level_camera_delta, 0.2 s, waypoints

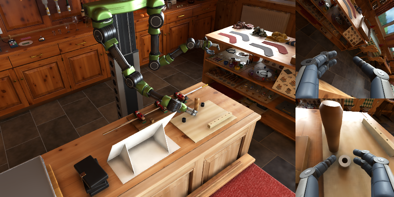R 269 1066 1308, 80 57 18, 36 -22 -91, 41, tips 0 -30 145, 12 29 147, -12 29 147. L 521 825 1803, 77 58 25, 63 -64 -44, 40, tips 0 29 146, 12 -28 146, -12 -28 146. Base. Camera 1967, -3 58 81, 100 6 0

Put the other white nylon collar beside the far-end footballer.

R500506500499500499495t500504500i500496500m500496500 L500500500500500500499t500500500i500500500m500500500 B500500500
